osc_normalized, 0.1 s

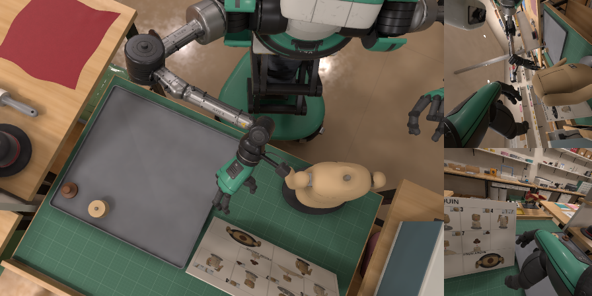R 581 -187 222, 39 18 -90, 58 -81 8, 73, tips 15 5 125, 24 92 126, 6 93 125, -10 40 66, -21 39 60. L 412 257 333, 92 -26 -28, 18 95 -26, 46, tips 15 -17 125, 24 -77 126, 6 -78 125, -10 -40 66, -21 -39 60. Base. Camera 642 -233 1187, -20 0 -98, -3 100 0

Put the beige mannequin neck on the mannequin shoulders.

[0.006, -0.141, -0.053, 0.018, -0.031, -0.073, -0.57, 0.000, 0.000, 0.000, 0.000, 0.000, 0.000, 0.000, 0.000, 0.000, 0.000, 0.000, 0.000, 0.000, 0.000, 0.000, 0.000, 0.000, 0.000, 0.000, 0.000, 0.000, 0.04, 0.000, 0.000, 0.000, 0.000, 0.000, 0.000, 0.000, 0.000, 0.000, 0.000, 0.000, 0.000, 0.000, 0.000, 0.000, 0.000, 0.000, 0.000]
